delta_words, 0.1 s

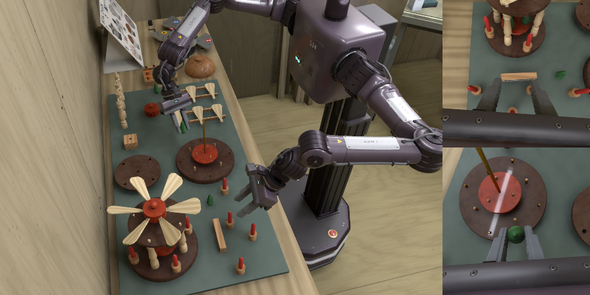R -143 1002 1055, 28 87 -42, -83 0 -55, 24. L 53 931 659, -61 79 -6, -10 0 99, 44. Base. Camera 1127, 0 72 69, 100 0 0

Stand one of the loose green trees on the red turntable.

R right 15 down 9 near 21 ccw 9 close 9 L right 0 B500500500
